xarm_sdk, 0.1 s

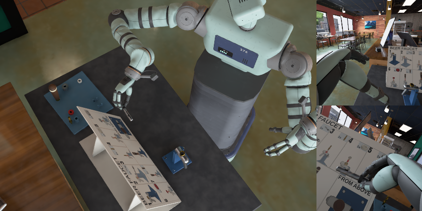R 548 -270 201, 54 22 -81, 81 -38 44, 8, tips 12 27 104, 20 49 105, 6 47 105. L 458 265 330, 29 -73 -62, -95 -15 -26, 81, tips 13 10 103, 18 -89 104, 3 -89 105. Base. Camera 1080 176 1522, -41 -22 -89, -50 86 2
right.set_servo_cartesian([547.8, -270.3, 200.8, 151.6, -22.7, 76.7])
right.set_gripper_position(85)
right.move_thumb(12.2, 27.1, 104.5)
right.move_index(20.1, 49.0, 105.4)
right.move_middle(5.8, 46.5, 104.7)
left.set_servo_cartesian([457.6, 265.1, 329.7, -157.3, -47.4, -97.9])
left.set_gripper_position(850)
left.move_thumb(12.7, 10.3, 103.3)
left.move_index(17.8, -89.0, 104.3)
left.move_middle(3.4, -89.5, 105.3)
base.move(0.0, 0.0, 0.0)

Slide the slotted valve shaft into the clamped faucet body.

right.set_servo_cartesian([545.6, -219.8, 185.2, 151.6, -23.4, 76.2])
right.set_gripper_position(0)
right.move_thumb(15.2, 48.2, 96.5)
right.move_index(17.8, 37.5, 100.7)
right.move_middle(4.8, 38.1, 100.4)
left.set_servo_cartesian([457.8, 267.7, 330.1, -157.3, -47.4, -97.8])
